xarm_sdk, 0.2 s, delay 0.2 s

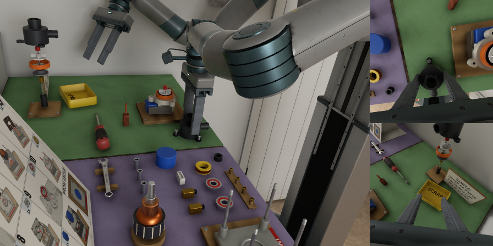R 674 -343 134, 47 40 -78, 64 -77 0, 54. L 430 -46 34, 0 0 -100, 0 -100 0, 61. Base. Camera 734 712 484, -31 -82 -48, -95 30 10
right.set_servo_cartesian([674.1, -343.5, 133.9, -179.9, -38.3, 39.9])
right.set_gripper_position(356)
left.set_servo_cartesian([429.6, -46.5, 34.3, -179.9, -0.2, 0.2])
left.set_gripper_position(406)
base.move(0.0, 0.0, 0.0)

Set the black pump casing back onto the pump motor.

right.set_servo_cartesian([674.1, -343.7, 133.8, -179.8, -38.3, 39.9])
left.set_servo_cartesian([430.1, -47.1, 45.5, -179.9, -0.2, 0.2])
left.set_gripper_position(340)
base.move(0.1, -0.1, 0.0)
